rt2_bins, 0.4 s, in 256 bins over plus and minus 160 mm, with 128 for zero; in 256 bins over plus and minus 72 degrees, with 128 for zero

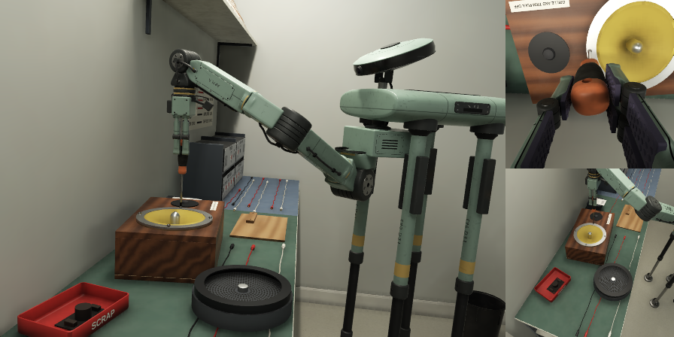R 768 -33 317, -1 0 -100, 32 95 0, 31. Base. Camera 882 1230 462, -25 -96 -15, -97 24 7

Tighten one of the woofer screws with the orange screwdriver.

0 127 128 131 128 128 192 255 128 128 128
